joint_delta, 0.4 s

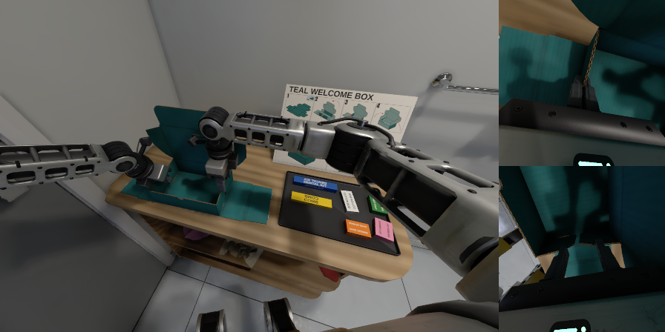R joints 73 8 -83 77 73 -91 -3, 462 18 79, 0 0 -100, 95 -32 0, 49. L joints 90 46 -119 92 71 -39 38, 538 227 32, 40 -14 -91, -34 -94 0, 3. Torso joints 397. Base. Head -8 46. Camera 118 -11 492, 69 -10 -72, -14 -99 0

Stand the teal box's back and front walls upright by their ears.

R495594541645494488659498 L500497500501492496511497 B500500500 E499499
